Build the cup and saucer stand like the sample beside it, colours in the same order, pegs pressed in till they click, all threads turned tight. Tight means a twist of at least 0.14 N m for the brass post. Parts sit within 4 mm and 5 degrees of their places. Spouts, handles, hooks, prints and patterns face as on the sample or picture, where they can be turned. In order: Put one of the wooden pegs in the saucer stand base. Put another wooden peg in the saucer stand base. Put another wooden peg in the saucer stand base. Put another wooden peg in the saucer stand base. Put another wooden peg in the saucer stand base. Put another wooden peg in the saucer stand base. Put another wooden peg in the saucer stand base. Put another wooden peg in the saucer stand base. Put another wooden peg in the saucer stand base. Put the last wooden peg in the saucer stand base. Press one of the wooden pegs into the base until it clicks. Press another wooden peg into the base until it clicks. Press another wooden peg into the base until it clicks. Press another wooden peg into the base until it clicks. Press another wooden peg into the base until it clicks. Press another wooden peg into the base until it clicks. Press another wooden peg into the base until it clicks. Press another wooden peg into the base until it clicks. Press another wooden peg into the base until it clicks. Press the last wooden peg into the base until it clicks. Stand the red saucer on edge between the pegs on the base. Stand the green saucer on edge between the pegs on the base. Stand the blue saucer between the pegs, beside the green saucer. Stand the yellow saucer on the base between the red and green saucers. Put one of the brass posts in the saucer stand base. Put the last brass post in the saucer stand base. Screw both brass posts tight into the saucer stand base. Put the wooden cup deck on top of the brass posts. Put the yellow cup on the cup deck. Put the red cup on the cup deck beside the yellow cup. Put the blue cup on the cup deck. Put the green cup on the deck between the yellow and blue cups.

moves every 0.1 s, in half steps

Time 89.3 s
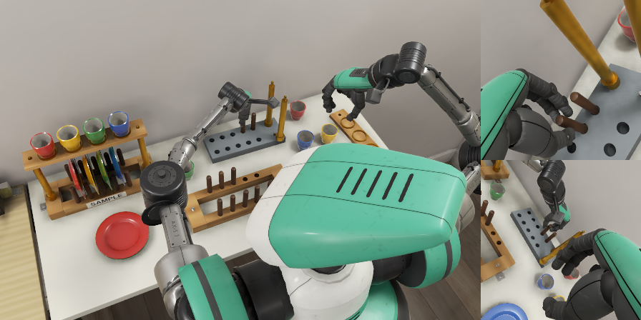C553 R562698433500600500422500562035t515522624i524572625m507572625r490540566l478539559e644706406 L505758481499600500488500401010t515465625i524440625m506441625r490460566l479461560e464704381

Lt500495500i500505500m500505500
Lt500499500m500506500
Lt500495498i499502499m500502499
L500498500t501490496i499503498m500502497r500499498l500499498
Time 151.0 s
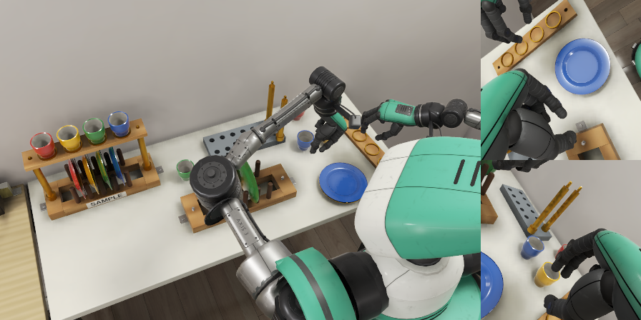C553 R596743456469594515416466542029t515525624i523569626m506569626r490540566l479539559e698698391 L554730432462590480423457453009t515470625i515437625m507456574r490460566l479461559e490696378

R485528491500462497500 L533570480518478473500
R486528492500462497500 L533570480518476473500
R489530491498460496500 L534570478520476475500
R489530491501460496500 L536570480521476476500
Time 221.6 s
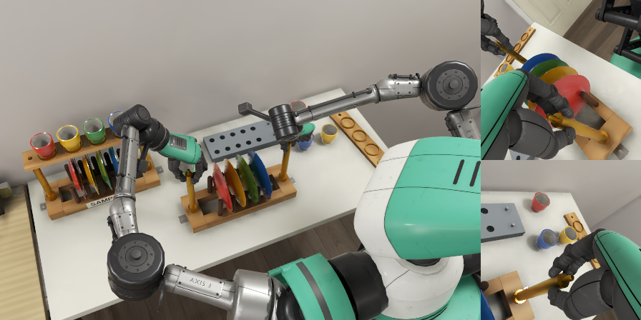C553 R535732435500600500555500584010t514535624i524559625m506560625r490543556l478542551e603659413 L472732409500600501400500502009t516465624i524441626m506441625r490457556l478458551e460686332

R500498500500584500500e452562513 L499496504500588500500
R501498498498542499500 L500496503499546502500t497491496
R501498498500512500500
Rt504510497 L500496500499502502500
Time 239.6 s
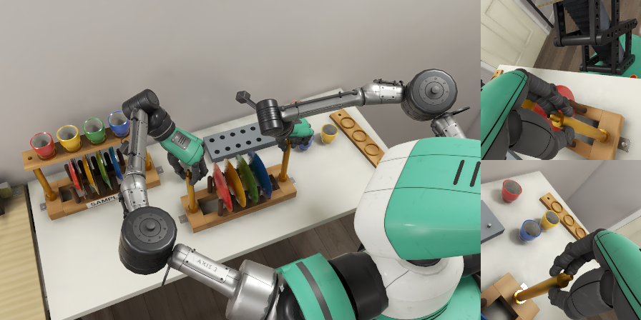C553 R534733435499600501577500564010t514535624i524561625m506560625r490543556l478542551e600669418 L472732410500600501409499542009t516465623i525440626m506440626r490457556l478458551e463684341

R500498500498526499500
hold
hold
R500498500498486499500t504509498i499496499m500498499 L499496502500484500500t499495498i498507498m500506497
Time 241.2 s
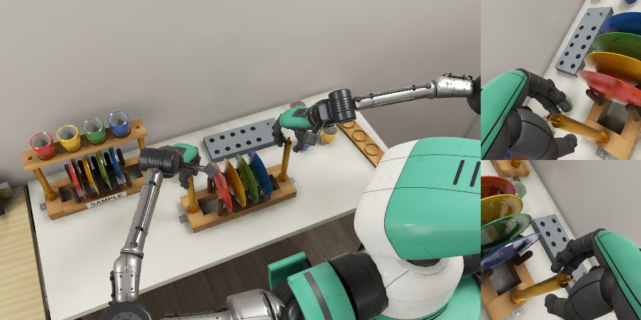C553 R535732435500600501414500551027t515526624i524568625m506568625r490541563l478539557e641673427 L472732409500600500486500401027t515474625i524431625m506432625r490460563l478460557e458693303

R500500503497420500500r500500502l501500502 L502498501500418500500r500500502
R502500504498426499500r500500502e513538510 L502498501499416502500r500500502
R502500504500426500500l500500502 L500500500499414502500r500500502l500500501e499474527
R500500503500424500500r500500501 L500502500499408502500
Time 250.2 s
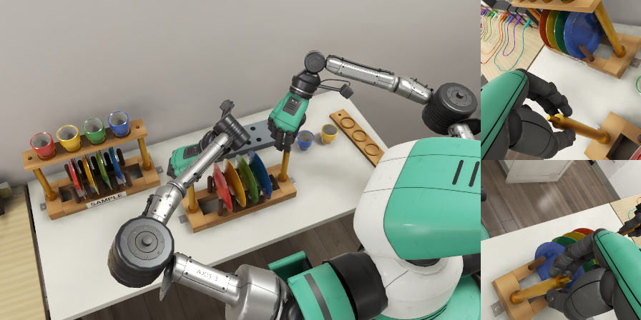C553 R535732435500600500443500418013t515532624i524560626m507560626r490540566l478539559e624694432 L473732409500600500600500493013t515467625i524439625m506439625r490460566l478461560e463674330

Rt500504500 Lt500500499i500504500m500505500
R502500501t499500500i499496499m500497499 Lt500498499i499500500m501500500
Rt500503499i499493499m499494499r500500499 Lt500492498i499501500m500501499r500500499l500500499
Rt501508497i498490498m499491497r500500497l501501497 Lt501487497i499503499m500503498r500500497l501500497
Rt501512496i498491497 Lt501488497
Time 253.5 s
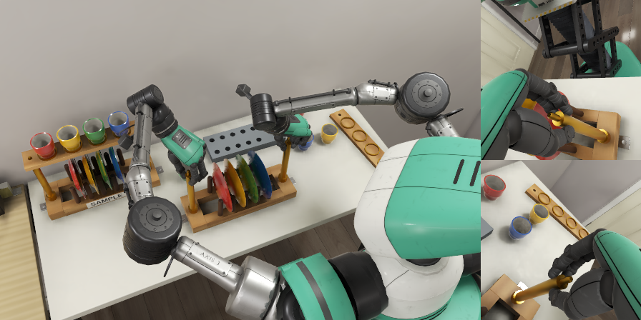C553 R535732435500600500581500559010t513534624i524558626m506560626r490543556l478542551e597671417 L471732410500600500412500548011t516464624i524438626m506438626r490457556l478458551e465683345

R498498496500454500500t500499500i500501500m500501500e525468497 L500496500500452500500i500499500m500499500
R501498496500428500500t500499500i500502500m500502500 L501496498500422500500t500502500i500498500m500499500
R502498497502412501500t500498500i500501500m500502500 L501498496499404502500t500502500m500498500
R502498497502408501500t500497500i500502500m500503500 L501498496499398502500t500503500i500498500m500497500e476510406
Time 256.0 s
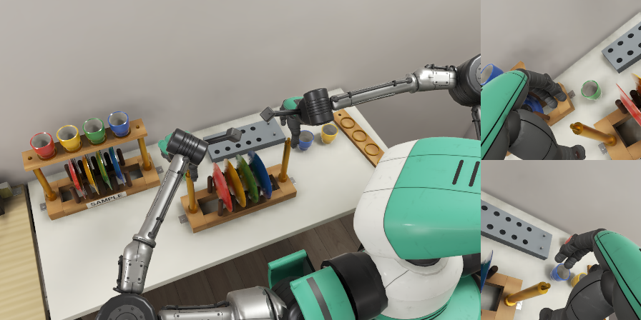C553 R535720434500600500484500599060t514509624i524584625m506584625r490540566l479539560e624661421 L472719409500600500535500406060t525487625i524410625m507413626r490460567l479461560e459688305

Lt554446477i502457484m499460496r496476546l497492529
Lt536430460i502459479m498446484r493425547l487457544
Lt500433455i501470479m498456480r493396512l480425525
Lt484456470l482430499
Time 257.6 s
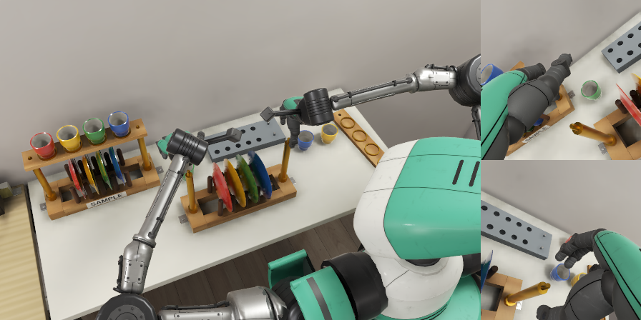C553 R535720434500600500484500599060t524514625i524590625m506587626r490540567l479539560e624661421 L472720409500600500535500406000t564405580i523419605m504416611r486422606l469431591e459688305

Rt553552479i502545483m499540496r496526548l496508530
Rt537568461i502542479m498554484r492578546l487543544
Rt499569454i501526483m498544481r493598515l479576523
Rt484546467i500511490m499524485r497576484l485573495
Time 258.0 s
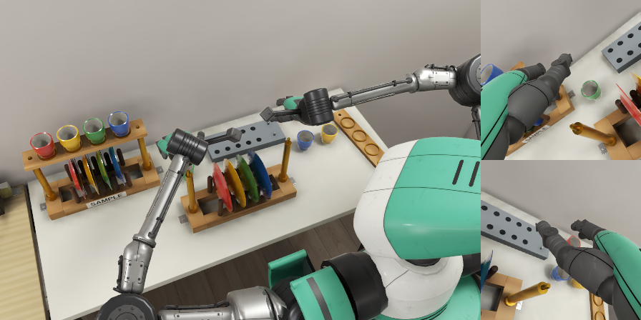C553 R535720434500600500484500599034t567592583i527637604m505644611r482625614l461596603e624661421 L472720409500600500535500406000t564405580i523419605m504416611r486422606l469431591e459688305

Rt487522483i500506493m500512489r500528485l494536487
Rt496505495i499496502m500502497l499512491
Rt502497503i498473512m500483510r501489507l500500499
Rt503495505i497453509m500455515r502468511l504486507
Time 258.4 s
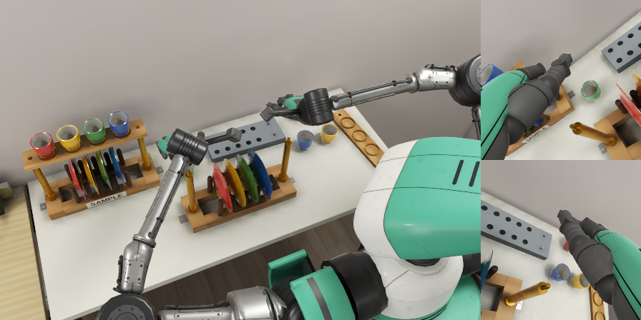C553 R535720434500600500484500599013t559602575i525621611m505638613r483632608l459617590e624661421 L472720409500600500535500406000t564405580i523419605m504416611r486422606l469431591e459688305

Rt505494506i498455500m500446505r503451505l507464509
Rt505495503i499469492m500456494r503454495l507460500
Rt503497501r502474493l505471495
Rt501498501m500491496l502487495
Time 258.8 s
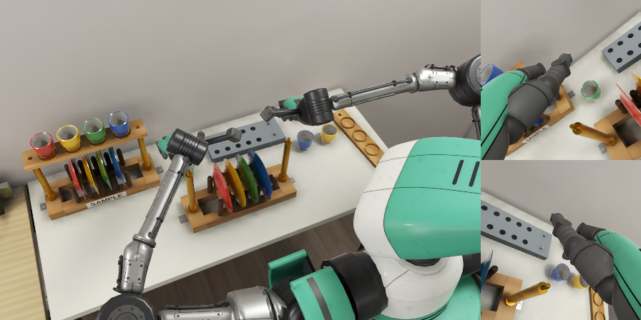C553 R535720434500600500484500599000t564596579i523582605m505587612r487582608l467575594e624661421 L472720409500600500535500406000t564405580i523419605m504416611r486422606l469431591e459688305

Rr500497498l501494497
R500500500500500503500l501496498
R503504502499498514500 L498502499503512492500
R505510506496496528500 L496504499505524484500
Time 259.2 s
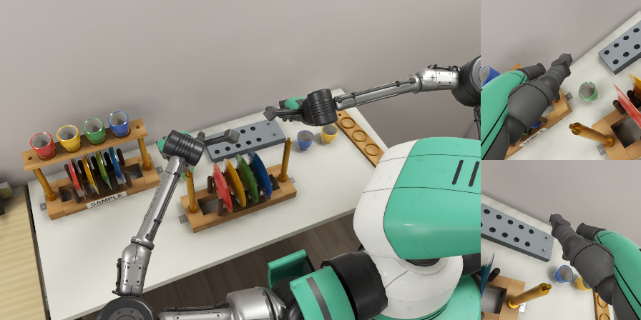C553 R535720435493600499483500598000t564595580i523581604m505584611r487578606l469569591e626661422 L472720409504600501530500405000t564405580i523419605m504416611r486422606l469431591e459689304

R507512508493494535500 L493506500506530479500
R507512508492494537500 L492506501504532478500
R507514508493494535500 L492506501503530477500
R507514508493494535500e564534509 L492508501502530474500
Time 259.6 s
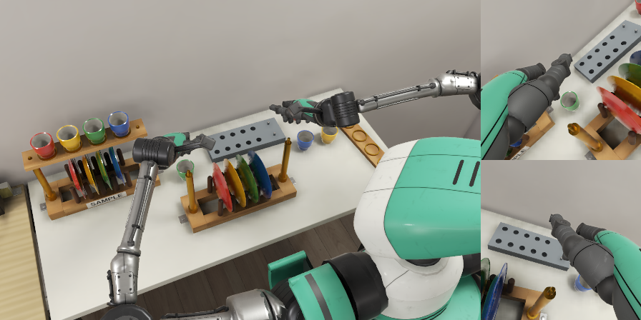C553 R535723436469595493478500598000t564595580i523581604m505584611r487578606l469568591e639668425 L471721409520598501508499400000t564405580i523419605m504416611r486422606l469431591e459692302

R507514508492494537500e562536505 L492508501502530474500
R507514508490494535500 L490508503501528476500
R507516508492496534500 L492508504500526474500
R505514509492496534500 L492508504496526472500
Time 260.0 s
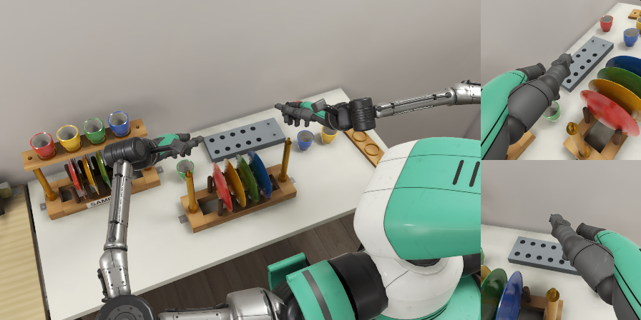C553 R535725437446583486475500597000t564595580i523581604m505584611r487578606l469568591e652677426 L470723409538592495487500401000t564405580i523419605m504416611r486422606l469431591e458692305

R505516509490494535500 L490510503495524471500
R505516509490494535500 L490512503494520468500e498488542
R505516506490494535500 L490512503493514467500
R505516506489496534500 L488512503491508465500
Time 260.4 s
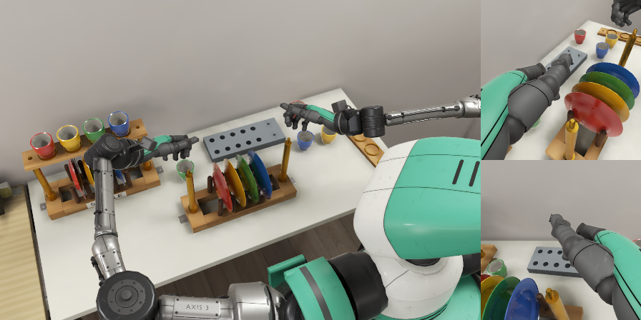C553 R536728439430568479471500596000t564595580i523581604m505584611r487578606l469568591e662688426 L469725410554583486475500403000t564405580i523419605m504416611r486422606l469431591e458690313

R504516508489496534500 L489514501490500464500
R503516510489494534500 L489514501491492465500
R504516508489494534500 L490514500493484467500
R504516508489494534500e515538491 L491514498494480468500e495540486
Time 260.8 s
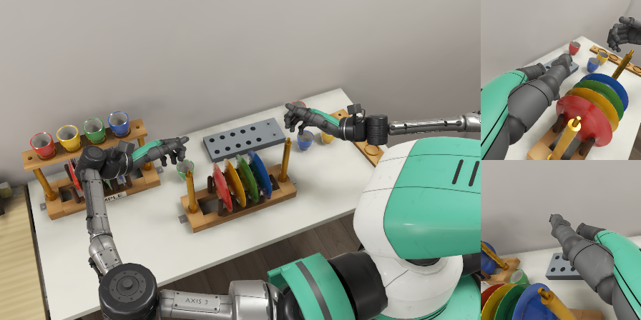C553 R536731440415544470467500594000t564595580i523581604m505584611r487578606l469568591e668700424 L467728410576563486481500402000t564405580i523419605m504416611r486422606l469431591e457693317

R504518508489496534500e517570485 L492512497495476471500e497542475
R501518506489494534500 L489512494495472474500
R502520507486494535500 L492510497498470476500
R502518507487494533500 L495510496500470477500
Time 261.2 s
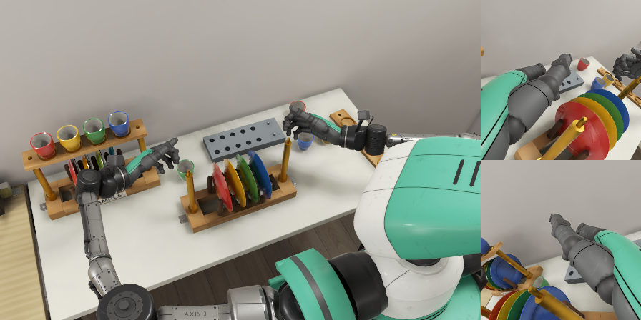C553 R536733441409519463462500593000t564595580i523581604m505584611r487579606l469568591e671716420 L466730410588548501501500400000t564405580i523419605m504416611r486422606l469431591e457699311

R502516507488496529500 L498510496500474480500
R502512507489498524500 L498508496501478483500
R502510507491498521500 L497506498503480487500
R502506504493500515500 L497504498503482490500
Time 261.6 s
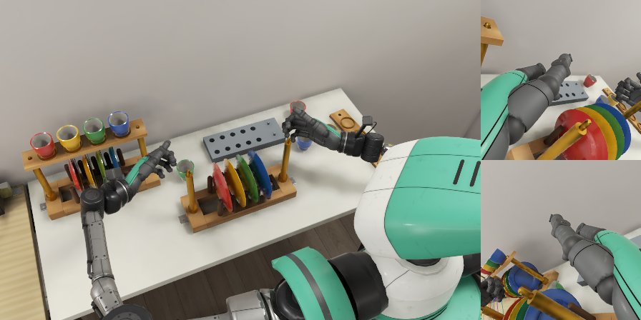C553 R536735442408503460460500592000t564595580i523581604m505584611r487579606l469568591e670732413 L466731410591538514515500401000t564405580i523419605m504416611r486422606l469431591e458703303

L500502497502486491500
L500502497500490493500
R498500499 L498502499501490496500
L500504500501490496500
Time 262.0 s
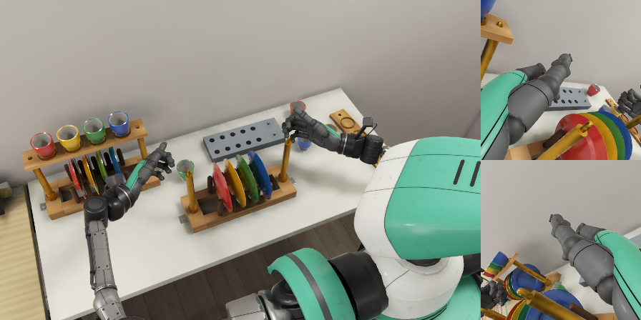C553 R536736442408500461461500592000t564595580i523581604m505584611r487578606l469568591e669735412 L465731410591533524525500403000t564405580i523419605m504416611r486422606l469431591e459705299

L501504498502490494500
L500502497502490494500
L500502497502490494500
L500502497502488494500
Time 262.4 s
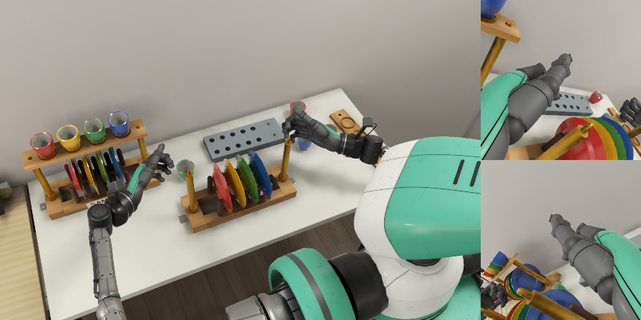C553 R536736442408500461461500592000t564595580i523581604m505584611r487578606l469568591e669735412 L465732410591530530531500405000t564405580i523419605m504416611r486422606l469431591e460707296

L500502497503486492500
L500504497503486492500
L497504498503486492500
L498504496503480490500
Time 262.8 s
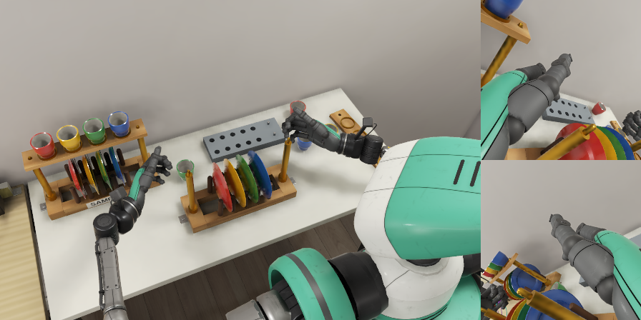C553 R536736442408500461461500592000t564595580i523581604m505584611r487578606l469568591e669735412 L465732410588524541542500409000t564405580i523419605m504416611r486422606l469431591e462711291

L499506494505472486500e532566459
L499508494508466486500
L499506494510464487500e545572461
L501506496510466487500
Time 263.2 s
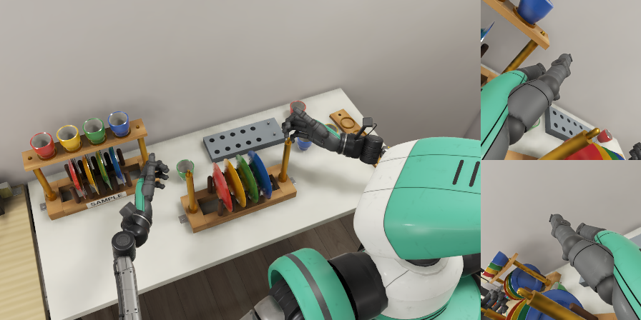C553 R536735442408500461461500592000t564595580i523581604m505584611r487578606l469568591e669735412 L464733410577513562562500422000t564405580i523419605m504416611r486422606l469431591e470725283

L501506496511466486500e546558470
L501506498513466487500e547556475
L501506498511466489500
L501504498508478493500e531532489
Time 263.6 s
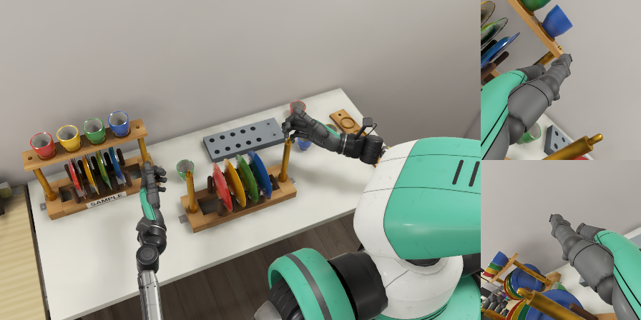C553 R536735442408500461461500592000t564595580i523581604m505584611r487578606l469568591e669736412 L464734410561501579579500439000t564405580i523419605m504416611r486422606l469431591e479735277

hold
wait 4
L501500498
L501500498
R503500500
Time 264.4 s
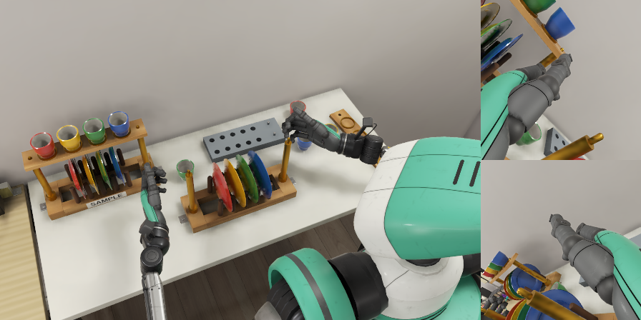C553 R536736442408500461461500592000t564595580i523581604m505584611r487578606l469568591e669735412 L464734410560500580580500440000t564405580i523419605m504416611r486422606l469431591e481738277

hold
hold
hold
R481498478 L527504511
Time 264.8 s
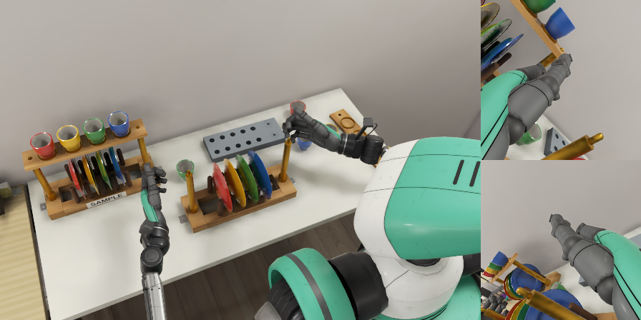C553 R536736442408500461461500592000t564595580i523581604m505584611r487579606l469568591e670735412 L464735410560500580580500440000t564405580i523419605m504416611r486422606l469431591e481738277

R463498456 L555506520
R458498443 L569504522
R466498443 L564502519
R473500449e480530490 L555500514
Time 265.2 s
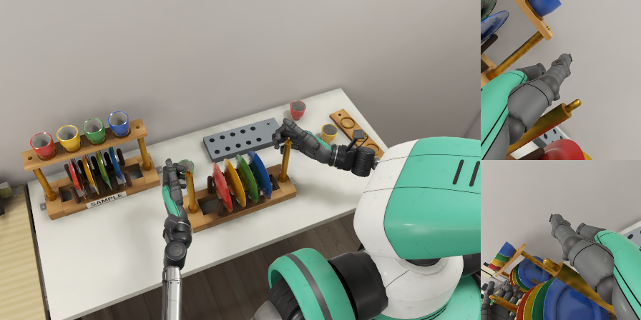C553 R528735431408500461461500592000t564595580i523581604m505584611r487579606l469568591e665741411 L477736414560500580580501440000t564405580i523419605m504416611r486422606l469431591e479737278

R481500460e484526488 L544498509
R487500475e489518491 L528498506
R492498484 L516500505
hold
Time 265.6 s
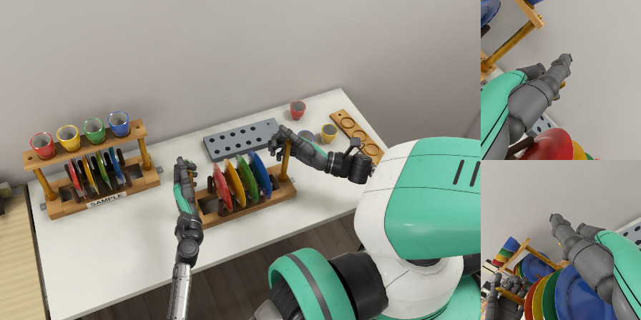C553 R526735426408500461461500592000t564595580i523581604m505584611r487579606l469568591e662745409 L483736416560500580580501440000t564405580i523419605m504416611r486422606l469431591e478735279

R498500496
L503500500
hold
R497500498500498500500i500492497m500492496r501492496l501494496 Li499508496m500509496r501508496l500506496
R496500495500496500500i499487493m500486492r501486492l501490493 L502500501500496500500i499513493m500514492r501513492l501511493
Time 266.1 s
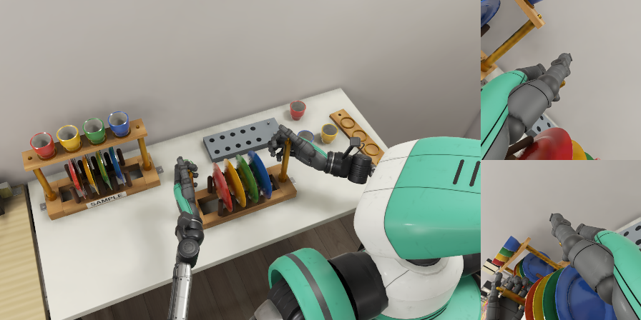C553 R526735426408500460460500592000t564596579i523576603m505579609r487574604l469565589e662745410 L483736416560500580580500440000t564404579i523424603m504421609r487427604l469435589e478735279

R496500492500494500500i499487493m500486492r501487492l501490493 L502500501500494500500i499513493m500514492r501513492l501510493
Ri499489491m500487491r500489491l501491492 L502500501i500511492m500512491r501511491l501509492
Ri500491491m500489490r500490490l500501501 Li500509491m500511490r501510490l500499501
Ri500492490m500491489r500491490 Li500508490m500509489r500509490
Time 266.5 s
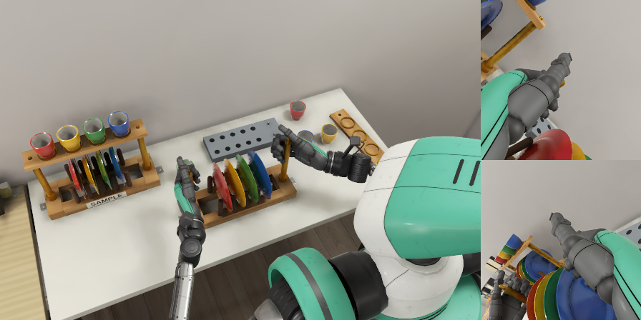C553 R526735426409499458458500591000t565596579i522562592m505563598r488560593l470557583e662744410 L483736416558499581581500442000t565404579i523438593m504436598r488440593l470444583e478735279

R498500493501500498500i500493490m500493489r500493489 Li500507490m501508489r500507489
Ri500494490m500494489r500494489 Li500506490m501506489r500506489
Ri500494490m501493488r500494489 Li500506490m500507488r500506489
Ri500494489m500493488r500494488 L501500498499502502500i500499501m500507488r500506488
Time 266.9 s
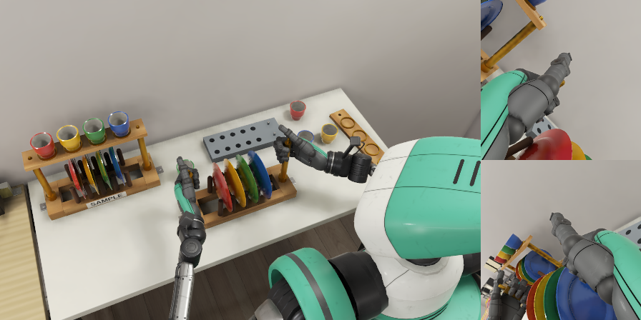C553 R526735425409499459459500591000t565596579i522553578m505553581r488550577l470560586e662744410 L483736416558499581581500442000t564404579i522447580m505447581r488450577l470440586e477735279

R496500495501502498500i500501501m500494488r500495488 L501500498m500506488r500505488
Ri501500500m500501500r501500500l500498498 Li500500499m499500500r500499500l500502498
R496500492i500500499m500500499r500500499 Li500501498m500500499r500500499
Rt499500501i500500498m500500499r500500499l500497498 Lm500500499r500500499l500503498
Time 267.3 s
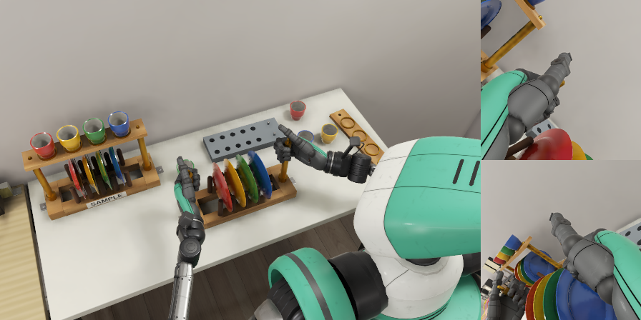C553 R526735426409500459459500591000t565596579i523552577m505551576r488548573l470559585e662744410 L483736416559500581581501441000t565404579i522446582m504450577r488452573l470441584e477735279

Ri500499497m500500498r500500498l500497497 L501500498498502499500i500501497m501500498r500500498l500503497
R498500493500502500500i500499497m500500497r500500497l500497497 Li500502496m500500497r500500497l501503497
Rm500500497l500497497 Lm500500497l501503497
Ri500499496m500500496r500500497 L501500498499500502500i500502496m500500496r500500497
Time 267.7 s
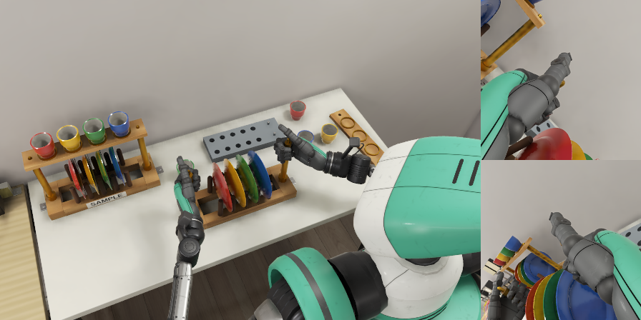C553 R525735426408499460460499592000t565596579i522551574m505550572r488549570l470556582e662745409 L483736416560499580580500440000t565404578i522448579m505451573r488451570l470445581e478735279

R498502493500504497500m500500496r500500497 L502500497499502502500i500501496m500500496r500500497l500502498
R495502494500516497500i500499496m500500496r500500497 L503498492499514502500i500501496m500500496r500500497
R491502495500528497500m500500496r500500497l501498498 L503498490499526502500i500501496m500500496r500500497l500502498
R490502497498536499500i500499496m500500496r500500497 L503498487499532502500i500501496m500500496r500500497
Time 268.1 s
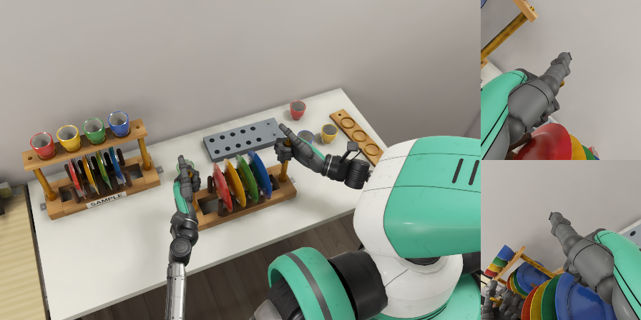C553 R524735427404500472472499596000t566596578i522550571m505549568r488549567l470554581e659750406 L484736415569499572572501431000t565404578i522450575m505451568r488451568l470447580e479738279

R491502498498540499500m500500496r500500497 L503498487497532500500i500501496m500500496r500500497
R492502497498540499500i500500496l500498498e450564437 L503498487499532502500i500501496m500500496l500501498e488500516
R492502497500540500500m500500496r500500497e446558436 L501498486499534502500i500501496r500500497l500501498e484498521
R492502497500542500500i500500497e440554434 L499498484499534502500i500501496m500500496e488504526
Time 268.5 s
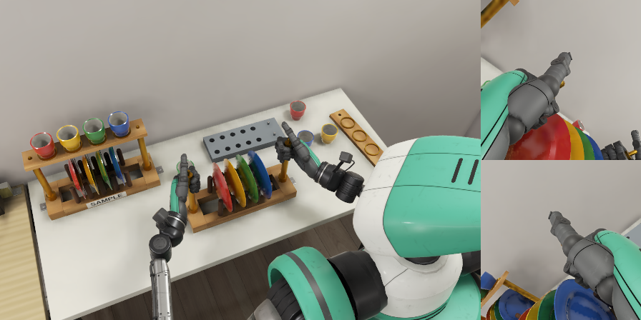C553 R522735430400499494494499600000t567595578i522549569m505549566r488548565l471552579e651762395 L485736413583499556556501417000t565404578i522452572m505452566r488452567l470448579e479741283

R494502495498544499500i500500497r500500497l500499498 L499498484499534502500i500500496r500500497l500501498e490510530
R494504495498544499500i500500497m500501497l500499498 L499498484499532502500i500500496m500499496e486506535
R495504494498544499500i500500497l500499498 L499498484498530503500r500500497l500501498
R495504494498544499500i500500497m500501497r500500497l500499498 L497498488499520504500i501500496m500499496
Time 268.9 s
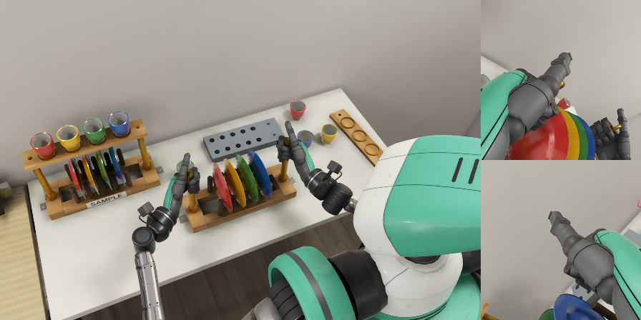C553 R522735435403499524524500597000t567595578i522548568m505548564r488548564l471551577e639769384 L485736410594499534534500406000t565404578i522453569m505453563r488453565l470448578e476743290

R493504492498544499500m500501497l500499498 L497498490r500500497l500501498
R495504491498544499500i500500497m500501497 Li500500496l500501498
R493504490497542498500m500501497l500499498e431506459 Li500500496m500499497r500500497
R494502485497530498500i500500497m500501497r500501497 Lm500499497l500501498
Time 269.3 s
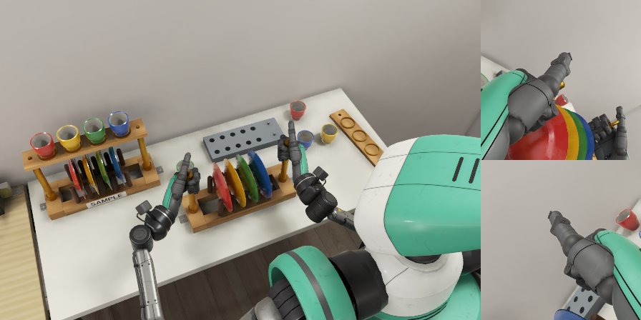C553 R522735438412499547547500588000t568595577i522548566m505548562r488547562l471549575e627772376 L485736410595499532532500405000t565404578i522454567m505453562r488454564l470449577e476743291

R495502481498518499500m500501497l500499498 Li500500496m500499497r500500497
Ri500500497m500501497 Lm500499497l500501498
Rm500501497l500499498 Li500500496m500499497r500500497
R493504477497510498500m500501497r499501498 L497498490500500503500m500499497l500501498
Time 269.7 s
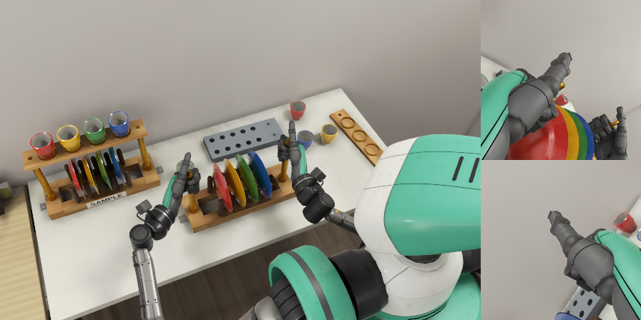C553 R522735438413498549549499587000t568595578i522547566m505547561r488547562l471548574e626772376 L485736410595499532532500405000t565404578i522455566m505454561r488455563l471450577e476743292

R493504480497520498500i500500497l500499498 L495498486500510503500m500499497e497504513
R492504481497530498500m500501497r500501498 L495496484500520503500i500500496m500499497r500500497l500501498e496510528
R492504484497536498500e443494486 L495496481500526503500e490504533
R491504483497536498500i500501497m500501497r500501498l500499498e446490501 L492496481499524504500m500499497l500501498
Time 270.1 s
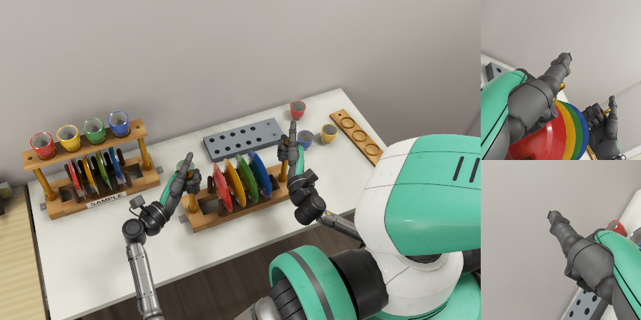C553 R522735440419498559559499581000t568595577i522547565m505547561r488547561l471547573e621771375 L485736409598498519519500402000t565404579i522456565m505454560r488456562l471451576e475745297

R491502478497528498500e457492500 L492498484499516504500r500500497
Rm500501497r500501498 Li500500496m500499496l500501498
Ri501501497m500501497r500501498l500499498
Lr500499497l500501498
Rm500501497r500501498 Li501500496
